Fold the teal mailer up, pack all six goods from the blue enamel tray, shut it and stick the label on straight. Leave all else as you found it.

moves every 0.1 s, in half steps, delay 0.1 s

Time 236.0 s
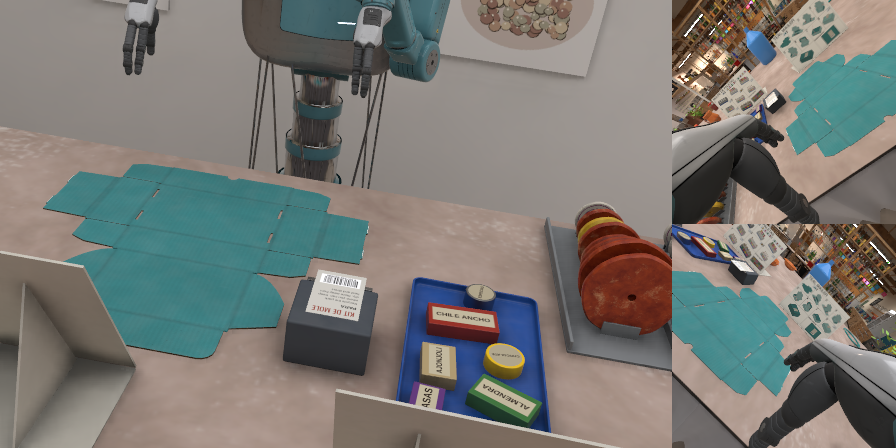C530 R418634628500600500494500400096t515488623i521606624m504606625e390613713 L525630622500600500506500600096t515512623i521394624m504394625e559635682

hold
B498495498
B494483492
B489468485
B485458480
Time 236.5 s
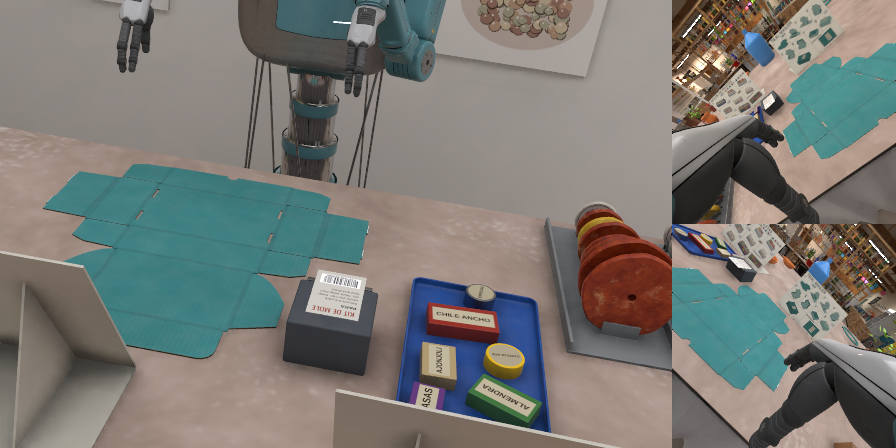C530 R413634632499600500492500400096t515488623i521606624m504606625e386613716 L520630624499600500508500600096t515512623i521394624m504394625e556635683

B484456479
B486462482
B491475488
B497491495
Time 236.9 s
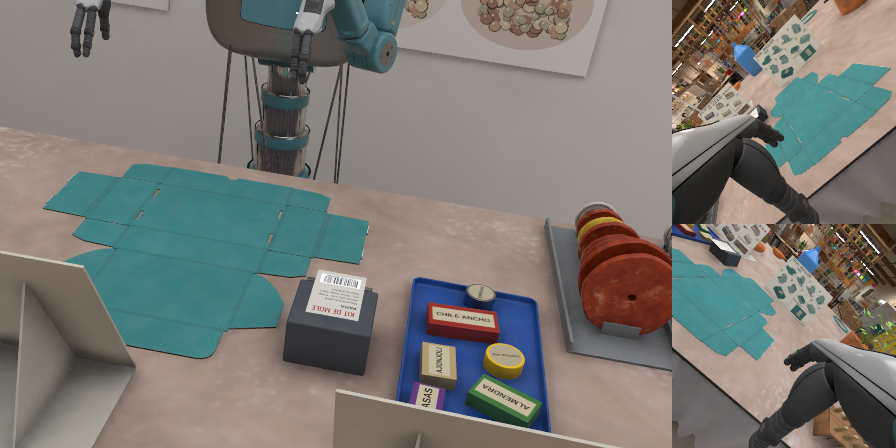C530 R389634646500600500486500401096t515488623i521606624m504606625e368613731 L495630632500600500514500599096t515512623i521394624m504394625e535635688

hold
hold
hold
hold
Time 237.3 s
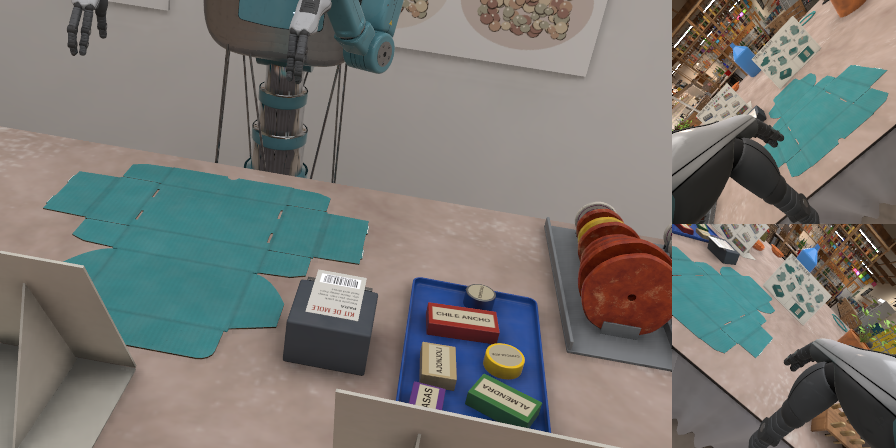C530 R389634646500600500486500401096t515488623i521606624m504606625e366613733 L495630632500600500514500599096t515512623i521394624m504394625e533635689

hold
hold
R500502500 L500502500
R500512500e496508499 L500512500e519508483
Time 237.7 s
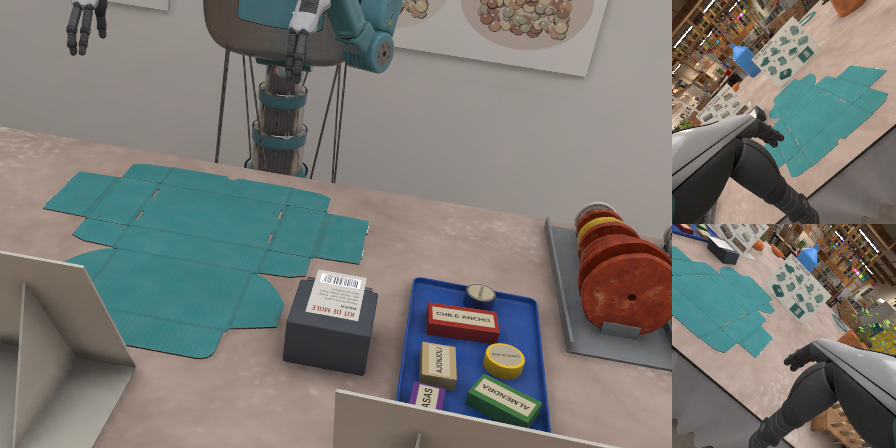C530 R388634646500600500486500401096t515488623i521606624m504606625e366613733 L494630632500600500514500599096t515512623i521394624m504394625e533635689

R500530500e494520500 L500528500e523526477
R501544498e494532500 L501544498e510542488
R500552500e495538503 L499552498e496550505
R498552499e495538503 L500552500e488550513
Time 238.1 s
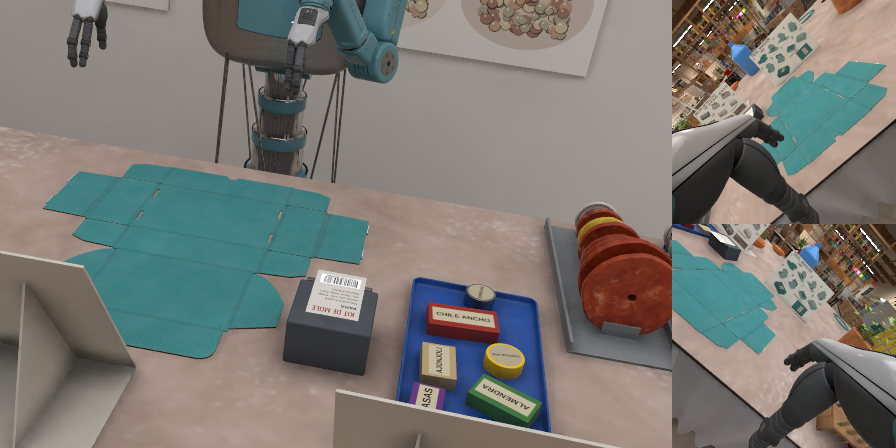C530 R388641646500600500486500401096t515488623i521606624m504606625e365617733 L494637632500600500514500599096t515512623i521394624m504394625e536640686

R500546500500500500500e496538501 L499546502e484548514
R500540500e494534498 L500540500e481546509
R500528500e491530495 L500528500e478542496
Re491516495 Le485524494
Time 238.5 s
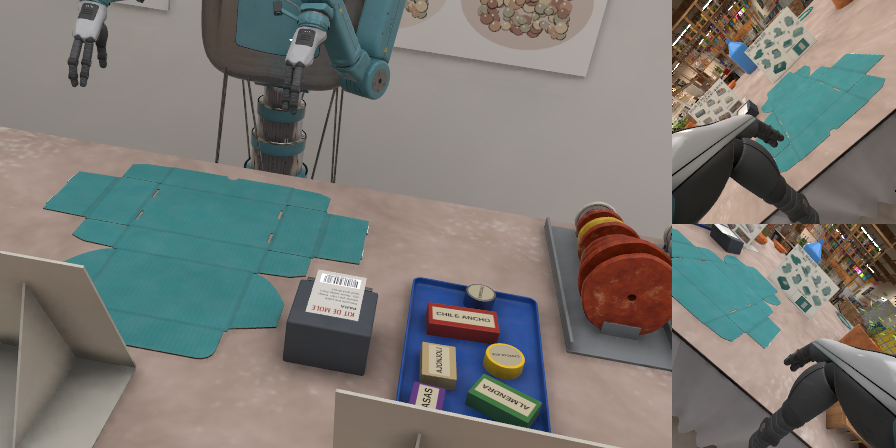C530 R388651646500600500486500401096t515488623i521606624m504606625e364625734 L494647632500600500514500599096t515512623i521394624m504394625e533651689

R500500500
hold
hold
R500502500
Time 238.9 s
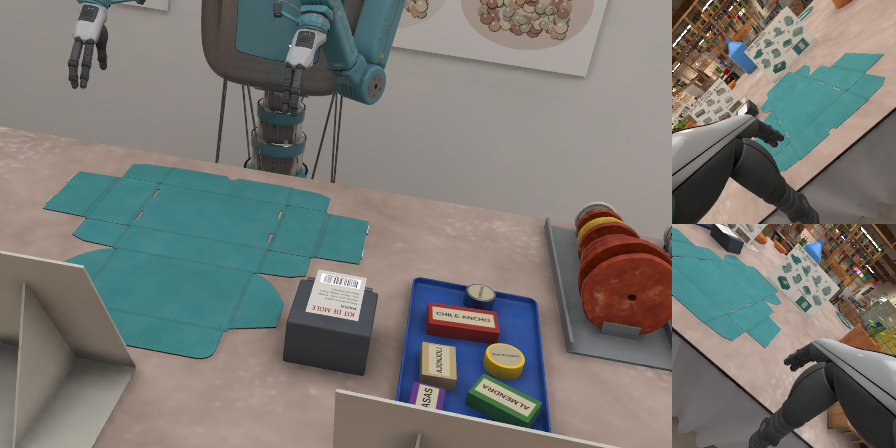C530 R388651646500600500486500401096t515488623i521606624m504606625e363627733 L494647632500600500514500599096t515512623i521394624m504394625e531654688

R502502494 L502502492
R507504460 L513506460e524494465
R514508423 L524512422502500501500e547486436
R519508404502500499500 L530514400e563474424
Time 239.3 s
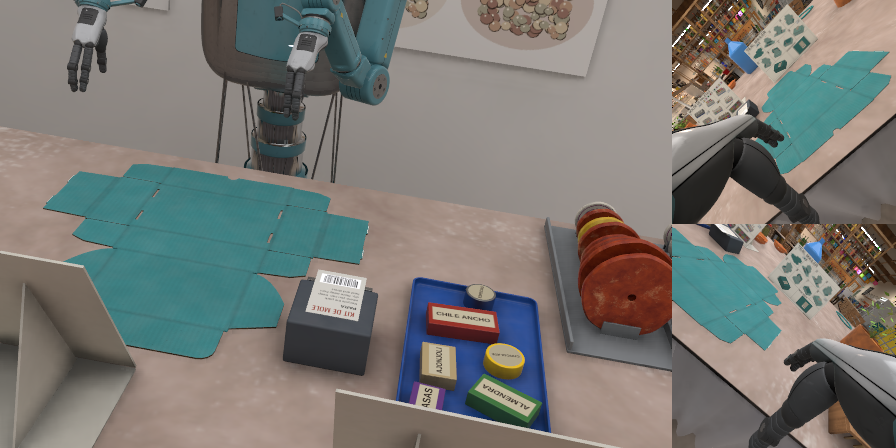C530 R389652641500600500486500401096t515488623i521606624m504606625e363628729 L496648626500600500514500599096t515512623i521394624m504394625e533654685

R521508404 L530514400502500501500e569466424
R520508406502500501500 L529512404502500501500e571458426
R519510404502500501500 L532514403502500501500e555458437
R520508402 L532514401502500501500e530464452
